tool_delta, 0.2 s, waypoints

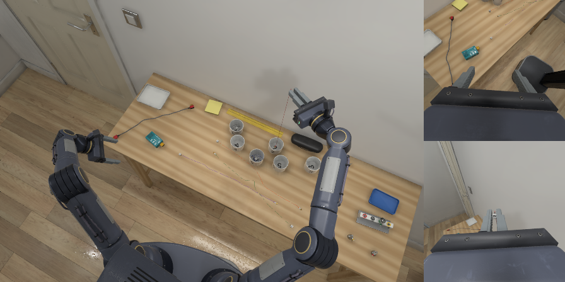R 238 921 599, -46 16 87, 89 0 46, 9. L -455 1260 546, 60 79 14, 23 0 -97, 88. Camera 1502, -3 91 42, 100 4 0

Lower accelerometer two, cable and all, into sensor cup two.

R501522512500500500497 L500500500
